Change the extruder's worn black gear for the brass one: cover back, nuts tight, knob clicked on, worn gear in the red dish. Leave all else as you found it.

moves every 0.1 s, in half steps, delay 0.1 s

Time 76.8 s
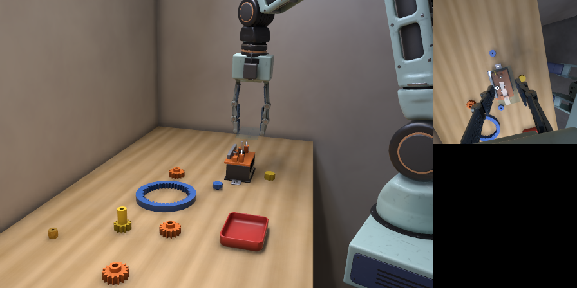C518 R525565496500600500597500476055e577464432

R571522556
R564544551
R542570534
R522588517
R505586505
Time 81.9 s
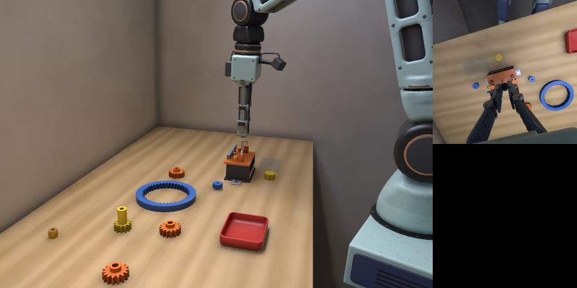C518 R518564485500600500476500403016e577463426

R495494402
R496498396
R498500399
R496500398
R496500396
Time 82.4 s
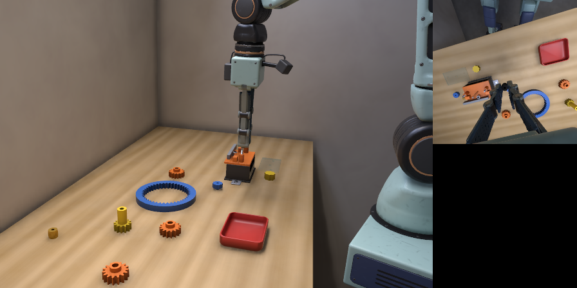C518 R517563457500600501476501403016e590460418

R496500396
R496500398
R496502398
R496506400500500500500
R495520402
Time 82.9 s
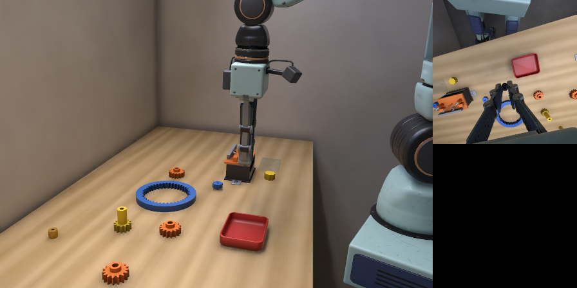C518 R516564429500600501476501403016e597460415

R494534408
R497554433
R498566457
R499556480
R499538494498500502500
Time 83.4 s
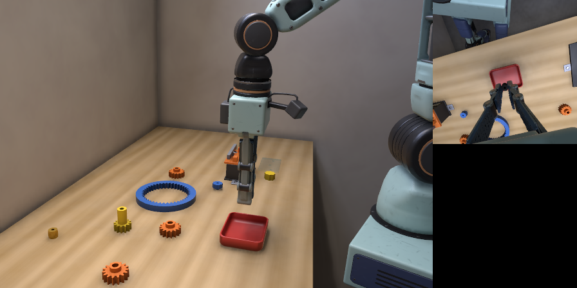C518 R516576413501600501476501403016e592460414

R500516500
hold
hold
hold
R502526498
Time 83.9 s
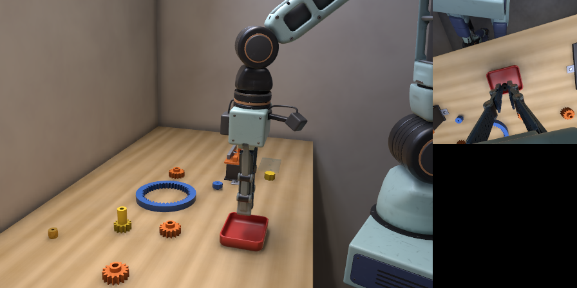C518 R516579413500600500476500403016e589460414

R507550495
R505550495
R505538497
R502524500
R500514500
